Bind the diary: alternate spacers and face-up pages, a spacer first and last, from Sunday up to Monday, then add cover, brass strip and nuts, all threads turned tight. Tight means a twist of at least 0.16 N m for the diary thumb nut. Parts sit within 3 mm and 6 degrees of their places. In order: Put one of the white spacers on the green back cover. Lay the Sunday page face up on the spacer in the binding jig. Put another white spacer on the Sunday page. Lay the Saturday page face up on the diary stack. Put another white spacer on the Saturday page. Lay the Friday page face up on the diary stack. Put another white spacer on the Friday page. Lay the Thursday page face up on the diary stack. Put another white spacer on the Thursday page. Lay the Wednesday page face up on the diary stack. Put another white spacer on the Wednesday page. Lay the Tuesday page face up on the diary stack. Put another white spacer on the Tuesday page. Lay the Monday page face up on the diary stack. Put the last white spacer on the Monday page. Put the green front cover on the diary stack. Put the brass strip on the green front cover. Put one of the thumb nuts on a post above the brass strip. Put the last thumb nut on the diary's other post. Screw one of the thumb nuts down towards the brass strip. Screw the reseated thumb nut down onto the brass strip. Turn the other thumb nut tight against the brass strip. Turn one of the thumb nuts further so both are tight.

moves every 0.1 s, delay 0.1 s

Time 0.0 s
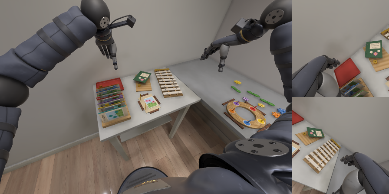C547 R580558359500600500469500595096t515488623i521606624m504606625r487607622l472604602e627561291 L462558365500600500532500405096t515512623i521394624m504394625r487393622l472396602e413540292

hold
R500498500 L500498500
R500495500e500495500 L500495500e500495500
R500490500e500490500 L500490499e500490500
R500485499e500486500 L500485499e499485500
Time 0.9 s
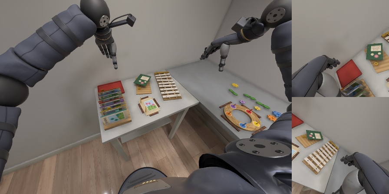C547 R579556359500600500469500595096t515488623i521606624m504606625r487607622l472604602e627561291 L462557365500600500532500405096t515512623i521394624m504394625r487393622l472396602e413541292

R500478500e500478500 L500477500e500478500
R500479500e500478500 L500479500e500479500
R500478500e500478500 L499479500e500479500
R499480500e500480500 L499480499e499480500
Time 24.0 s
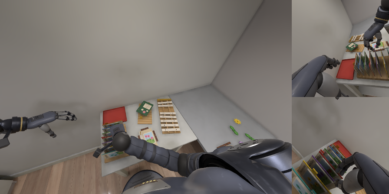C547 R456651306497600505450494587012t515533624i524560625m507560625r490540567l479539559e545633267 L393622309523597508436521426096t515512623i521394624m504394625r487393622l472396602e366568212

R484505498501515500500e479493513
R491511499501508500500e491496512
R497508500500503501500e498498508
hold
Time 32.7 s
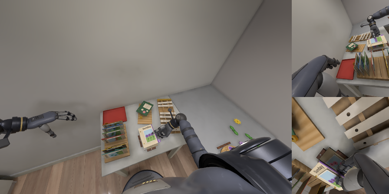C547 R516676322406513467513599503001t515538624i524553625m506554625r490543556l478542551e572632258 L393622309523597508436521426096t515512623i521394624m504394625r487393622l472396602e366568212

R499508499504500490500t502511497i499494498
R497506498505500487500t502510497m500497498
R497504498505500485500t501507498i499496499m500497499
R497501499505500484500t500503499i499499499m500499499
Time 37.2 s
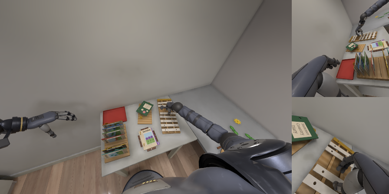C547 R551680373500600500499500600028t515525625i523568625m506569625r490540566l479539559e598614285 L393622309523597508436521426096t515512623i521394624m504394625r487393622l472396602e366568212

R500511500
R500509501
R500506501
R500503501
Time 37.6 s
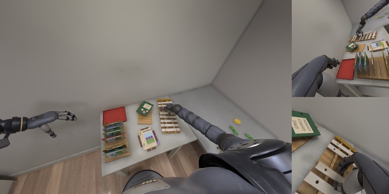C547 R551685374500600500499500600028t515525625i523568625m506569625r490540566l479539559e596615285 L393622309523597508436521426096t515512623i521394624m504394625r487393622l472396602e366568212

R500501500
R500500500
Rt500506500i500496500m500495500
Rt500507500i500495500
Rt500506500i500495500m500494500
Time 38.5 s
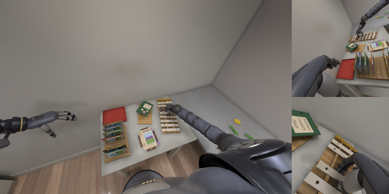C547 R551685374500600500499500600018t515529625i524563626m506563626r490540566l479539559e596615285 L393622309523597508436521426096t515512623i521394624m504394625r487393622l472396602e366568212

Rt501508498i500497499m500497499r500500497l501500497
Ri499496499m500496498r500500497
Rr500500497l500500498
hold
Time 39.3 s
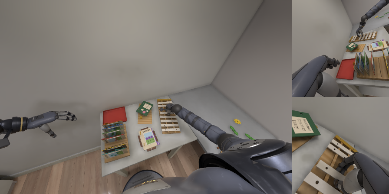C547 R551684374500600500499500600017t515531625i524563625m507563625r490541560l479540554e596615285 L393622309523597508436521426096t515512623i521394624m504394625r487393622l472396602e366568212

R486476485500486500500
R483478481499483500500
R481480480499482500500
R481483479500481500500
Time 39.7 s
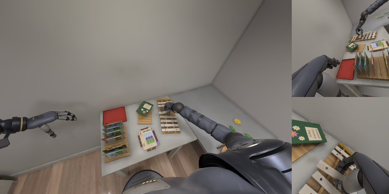C547 R546674368500600500482500598017t515531625i524563625m507563625r490541560l479540554e603610284 L393622309523597508436521426096t515512623i521394624m504394625r487393622l472396602e366568212

R481485480500481501500
R481488480499481501500e512485506
R481490480500481500500e510486507
R481493480500481500500
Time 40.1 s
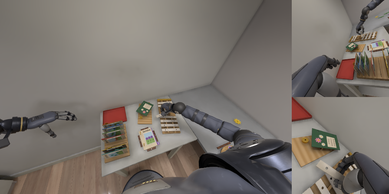C547 R538667360500600500455500590017t515531625i524563625m507563625r490541560l479540554e609604286 L393622309523597508436521426096t515512623i521394624m504394625r487393622l472396602e366568212

R481495480499482500500
R481497480499482500500
R481499480500481501500
R481500479500481501500
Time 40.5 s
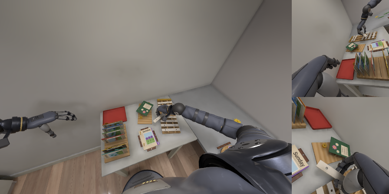C547 R529665351501600500433500574017t515531625i524563625m507563625r490541560l479540554e610601288 L393622309523597508436521426096t515512623i521394624m504394625r487393622l472396602e366568212

R481500479500482500500
R481501480500482500500
R481500480500481500500
R481500480499481500500
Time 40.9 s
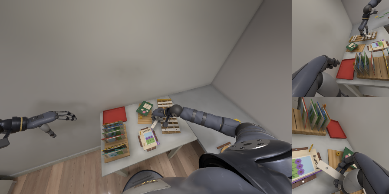C547 R521665342500600501415500553017t515531625i524563625m507563625r490541560l479540554e610600291 L393621309523597508436521426096t515512623i521394624m504394625r487393622l472396602e366568212

R481500480499481500500
R481501480500481501500
R481501479500482501500
R481500479500482500500
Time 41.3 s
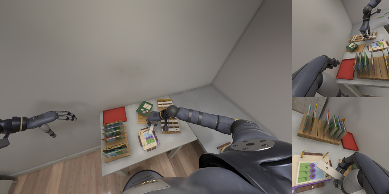C547 R513665333500600500404500526017t515531625i524563625m507563625r490541560l479540554e607600295 L393622309523597508436521426096t515512623i521394624m504394625r487393622l472396602e366568212

R480500480500481500500
R481500480499481500500
R481500480499482500500
R481500480500482500500
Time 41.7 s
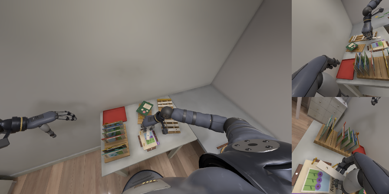C547 R505665324500600500400500499017t515531625i524563625m507563625r490541560l479540554e601602299 L393622309523597508436521426096t515512623i521394624m504394625r487393622l472396602e366568212

R482502480500482500500
R484506483500484500500
R487511487500488500500
R493514492500493500500
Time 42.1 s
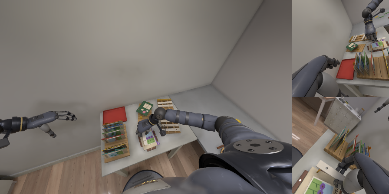C547 R497667316500600500404500473017t515531625i524563625m507563625r490541560l479540554e594605302 L393622309523597508436521426096t515512623i521394624m504394625r487393622l472396602e366568212

R498515497
R500510499
hold
hold
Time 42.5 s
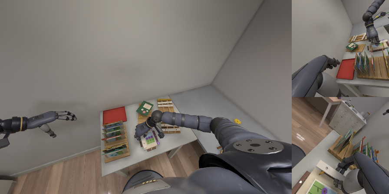C547 R495672314500600500406500467017t515531625i524563625m507563625r490541560l479540554e591608302 L393622309523597508436521426096t515512623i521394624m504394625r487393622l472396602e366568212

hold
R500501502499500500500
R500503503498500501500
R500504503
R500504501
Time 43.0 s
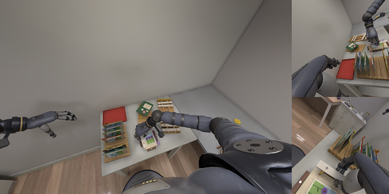C547 R495673315499600499406499467017t515531625i524563625m507563625r490541560l479540554e590608302 L393622309523597508436521426096t515512623i521394624m504394625r487393622l472396602e366568212

hold
hold
hold
R500507500
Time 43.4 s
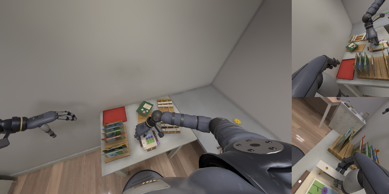C547 R495674315499600499406499467017t515531625i524563625m507563625r490541560l479540554e590608302 L393622309523597508436521426096t515512623i521394624m504394625r487393622l472396602e366568212

R500515500
R500520499
R500520499
R500517499
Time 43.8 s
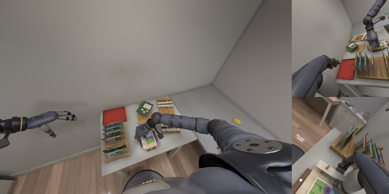C547 R495680315499600498406499467017t515531625i524563625m507563625r490541560l479540554e588610301 L393622309523597508436521426096t515512623i521394624m504394625r487393622l472396602e366568212

R500513500t501505499m499498500r500501499
R500507500t500502500i500499500m500499500r500501500
Rt500499500i500501500m500501500r500499500
R501500500500500499500t500498500i500502500m500502500r500499500
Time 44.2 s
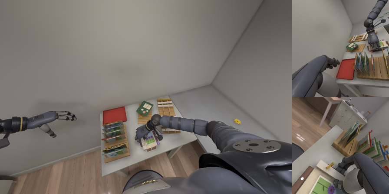C547 R495685315499600499406499467018t515530625i524564626m507564626r490541559l479540554e587612300 L393622309523597508436521426096t515512623i521394624m504394625r487393622l472396602e366568212

Rt500496500i500504500m500503500
Rt500495500i500505500m500504500
Rt500494500i500503500r500500502l500500502
Rt500494500r500500504
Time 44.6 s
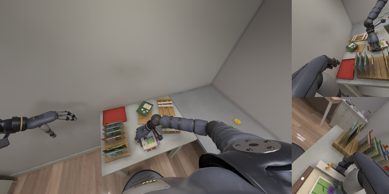C547 R495685315500600498406499467024t515529624i524568626m507568626r491540559l479540554e587612300 L393622309523597508436521426096t515512623i521394624m504394625r487393622l472396602e366568212

Rt500494501
Rt500494501r499501503l500500502
Rt499493501r500500502
Rr500500502l500500502
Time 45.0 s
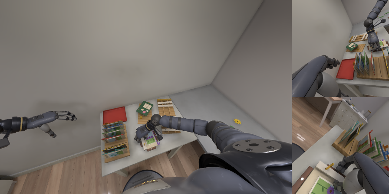C547 R495685315500600498406499467026t515527624i524569626m507569626r490541564l478540557e587612300 L393622309523597508436521426096t515512623i521394624m504394625r487393622l472396602e366568212

Rt499493501
Rt499492501r500500501
Rl500499501
R501500501t500495501i500495500m500495500l501499502
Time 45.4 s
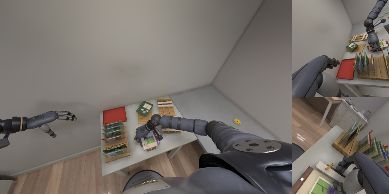C547 R495685315500600498406499467027t515527624i524569626m507569626r490541566l478540558e587612300 L393622309523597508436521426096t515512623i521394624m504394625r487393622l472396602e366568212

R502492501t500498501i500494500m500494500
R501480501i500494500m500494500
R498466501500503501500t500504499i499498499m500498499
R494457501500506501500t500509498i499497499m500497498r500500498l500500498
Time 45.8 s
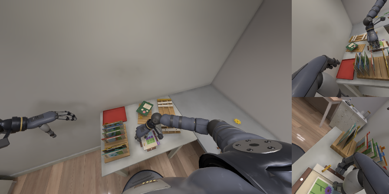C547 R495679315500600499405499468023t515525625i524563626m507563626r490541566l479539560e588610300 L393622309523597508436521426096t515512623i521394624m504394625r487393622l472396602e366568212

R488460503500514500500t500506500i500498500m500498500r499500500l500499500
R481468505500522500500r500500501
R477475506500526501500i500501501m500501501l500500501
R476478506500526501500t500504499i500498499m500498499r500500499l500501499
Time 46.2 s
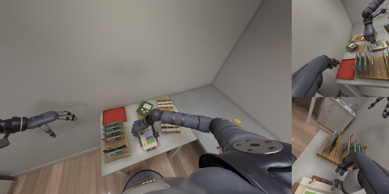C547 R489663317499600499400499491014t515531625i524561625m507561625r490540566l479538560e590608302 L393622309523597508436521426096t515512623i521394624m504394625r487393622l472396602e366568212

R476481505500526501500t500502500i500499500m499500500r499500500l500501500
R475482506501526501500
R474484507501526501500i500501500m500501500r500500501
R473486507501527501500
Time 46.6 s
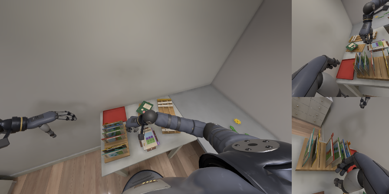C547 R478655319497600500404497529012t515533625i524560625m506560625r489540566l479540560e582615298 L393622309523597508436521426096t515512623i521394624m504394625r487393622l472396602e366568212

R471489507501527501500
R469492508501526501500
R468496509501526501500
R466500508501526500500
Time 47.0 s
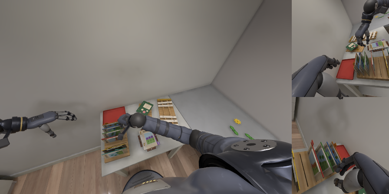C547 R466651323496600502423495564013t515533625i524561625m506561625r490540566l479540560e566623293 L393622309523597508436521426096t515512623i521394624m504394625r487393622l472396602e366568212

R465501508501526500500
R465501509501526500500e447501490
R466501509502525500500e450494495
R468501508502523500500e456488503
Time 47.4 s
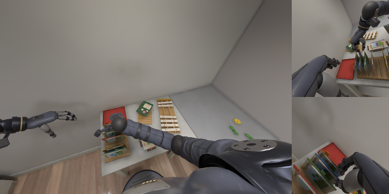C547 R451651327497600504453495588013t515533625i524561625m506561625r490540566l479540560e543626288 L393622309523597508436521426096t515512623i521394624m504394625r487393622l472396602e366568212

R477505505501516500500e471488509
R488510503501509500500e486491510
R496508502e496496506
R500503501500501501500e500498502
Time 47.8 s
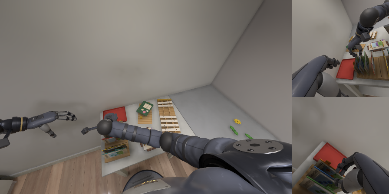C547 R443654329499600507473493596013t515533625i524561625m506561625r490540566l479540560e530622290 L393622309523597508436521426096t515512623i521394624m504394625r487393622l472396602e366568212

Re501500501
hold
R500501499
R500507499e502498505
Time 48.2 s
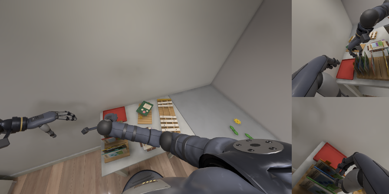C547 R442654329498600507473493596013t515533625i524561625m506561625r490540566l479540560e530622291 L393622309523597508436521426096t515512623i521394624m504394625r487393622l472396602e366568212

R501514498e504496509
R501517499e504495511
R501518499e503495511
R501518501e502494511
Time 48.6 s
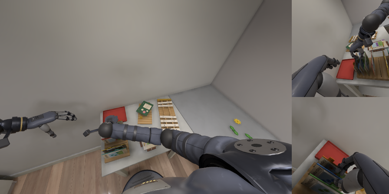C547 R442660328498600507473493596013t515533625i524561625m506561625r490540566l479540560e531620294 L393622309523597508436521426096t515512623i521394624m504394625r487393622l472396602e366568212

R500516500e501494509
R500509500e500496506
hold
hold
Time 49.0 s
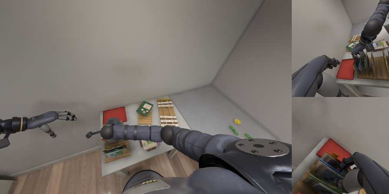C547 R443666328498600507473493596013t515533625i524561625m506561625r490540566l479540560e532618297 L393622309523597508436521426096t515512623i521394624m504394625r487393622l472396602e366568212

R500499500t500505499i500497500m500496500
Rt500506499i500496500
Rt500505500i500496500m500495500
Rt500503500i500496500m500495500
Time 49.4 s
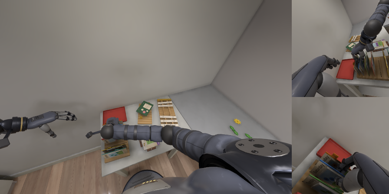C547 R442666329498600506473493596005t515537624i524558625m506557625r490540566l479540560e532618297 L393622309523597508436521426096t515512623i521394624m504394625r487393622l472396602e366569212

Rt500498500i500496500m499500500
Rt500501500i500499500m500499500
Rt501509497i499498499m500497498r500500499l500500499
Rt502517494i498495497m500493496r500500497l500500497
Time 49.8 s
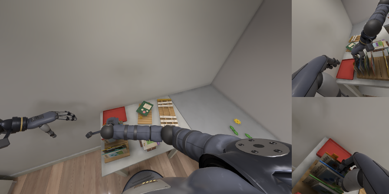C547 R442665329498600506473493596004t515537625i524555625m506556625r490540566l479540560e532618297 L393622309523597508436521426096t515512623i521394624m504394625r487393622l472396602e366569212

Rt502521492i498492496m499490495l501500497
Rt502519493r500500497
Rr500500497l501501498
Rl501500498
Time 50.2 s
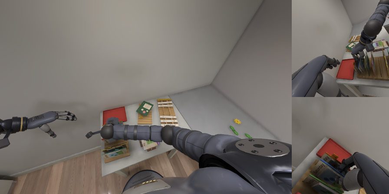C547 R442666328498600506473493596001t515540624i523555625m506555625r490540563l479540557e532618297 L393622309523597508436521426096t515512623i521394624m504394625r487393622l472396602e366568212

Rr500500497l500500498
R500498500
R500491500r500501497l500500498
R501481500
R506468502500500501500r500501498l500501498
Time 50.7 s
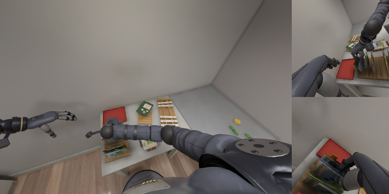C547 R442664328498600506473493596001t515540624i523556625m506555625r490540559l479540554e532618298 L393622309523597508436521426096t515512623i521394624m504394625r487393622l472396602e366568212

R512458504499500503500
R519452505498499506500e521495515
R524451506497500508500r500501499l500501499e526495515
R528454506497503509500e527497511
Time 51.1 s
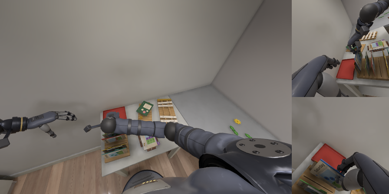C547 R447647330493600505473493596001t515540624i523556625m506555625r490541557l478541552e537617302 L393622309523597508436521426096t515512623i521394624m504394625r487393622l472396602e366568212

R531462504495508510500e525501504
R531477501494513510500t501517493r499501499
R529492498493518509500
R528502496492520508500
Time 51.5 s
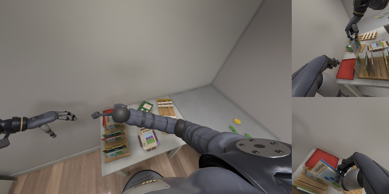C547 R459631331478598501484496599001t515540624i523556625m506555625r490542556l478542551e548617304 L393622309523597508436521426096t515512623i521394624m504394625r487393622l472396602e366568212

R528505495492520508500
R528508496491520508500
R528509496490520508500
R528511496489519508500e516510481
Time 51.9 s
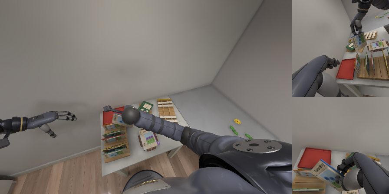C547 R470633329466594497513508599001t515540624i523556625m506555625r490543556l478542551e555623296 L393622309523597508436521426096t515512623i521394624m504394625r487393622l472396602e366568212

R527512497488518507500
R526512497487517507500
R526512497485516507500
R526513497484515507500
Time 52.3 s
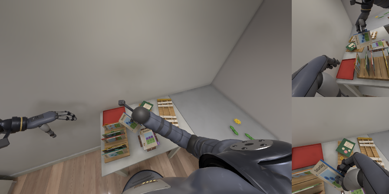C547 R482637328454588492537528588001t515540624i523556625m506555625r490543556l478542551e562627287 L393621309523597508436521426096t515512623i521394624m504394625r487393622l472396602e366568212

R525514497484515507500
R525515497484514508500
R525515497483513509500
R524516497483512510500
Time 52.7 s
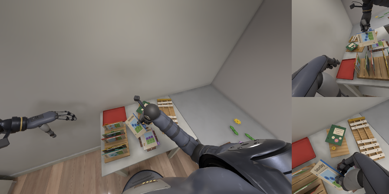C547 R492643326441579483550552569001t515540624i523556625m506555625r490543556l478542551e567630277 L393621309523597508436521426096t515512623i521394624m504394625r487393622l472396602e366568212

R524517497483510511500e515501479
R524519497483508512500
R523520498483507514500
R522521498484505515500
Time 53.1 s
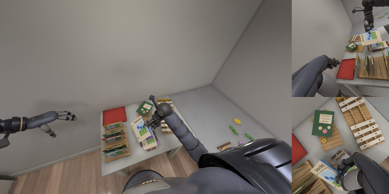C547 R502650324426563475549575544001t515540624i523556625m506555625r490543556l478542551e573631267 L393622309523597508436521426096t515512623i521394624m504394625r487393622l472396602e366568212

R521522498485504516500
R520523497485503517500
R519523497485503517500
R518522498486502516500
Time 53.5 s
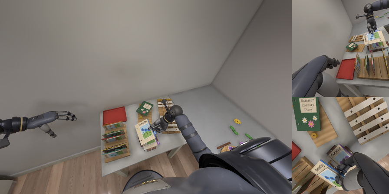C547 R510658323412536468530593522001t515540624i523556625m506555625r490543556l478542551e577631259 L393622309523597508436521426096t515512623i521394624m504394625r487393622l472396602e366568212

R515521498488502514500
R509520499492501509500
R504518499497500504500
R501511499499500501500
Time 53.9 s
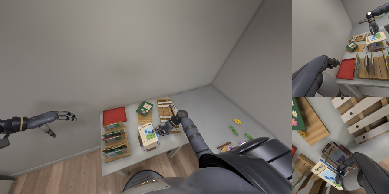C547 R516666322406512467511599504001t515540624i523556625m506555625r490543556l478542551e577631258 L393622309523597508436521426096t515512623i521394624m504394625r487393622l472396602e366568212

hold
hold
hold
R500503500501500502500
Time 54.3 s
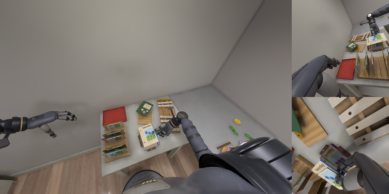C547 R517669322406510467510599503001t515540624i523556625m506555625r490543556l478542551e577631258 L393622309523597508436521426096t515512623i521394624m504394625r487393622l472396602e366568212

R500507501501500504500
R500509500501500504500
R499508500500500503500
R500505500
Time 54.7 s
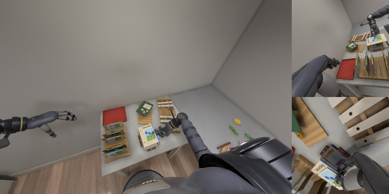C547 R517671322406507467506600504001t515540624i523556625m506555625r490543556l478542551e576631258 L393622309523597508436521426096t515512623i521394624m504394625r487393622l472396602e366568212

hold
hold
R500500500
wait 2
R500502500
